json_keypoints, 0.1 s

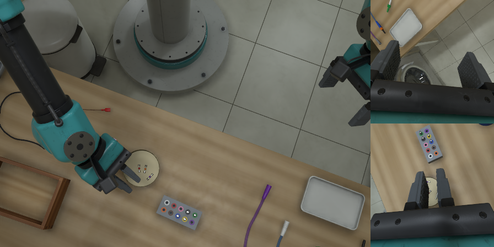R 729 -58 138, 44 58 -69, 78 -62 -3, 16. L 576 371 223, 49 -28 -83, -85 -34 -39, 94. Camera 785 54 947, -22 1 -98, 0 100 1
{"right": {"points": [676.2, -127.2, 220.2, 714.4, -46.2, 138.3, 742.9, -68.9, 137.2]}, "left": {"points": [517.7, 403.8, 322.0, 527.8, 351.2, 200.5, 625.2, 390.2, 245.1]}}

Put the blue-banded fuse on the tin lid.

{"right": {"points": [701.9, -105.6, 191.2, 737.9, -22.9, 110.0, 767.4, -44.3, 109.4]}, "left": {"points": [517.4, 404.0, 322.2, 527.5, 351.3, 200.7, 624.9, 390.3, 245.3]}}
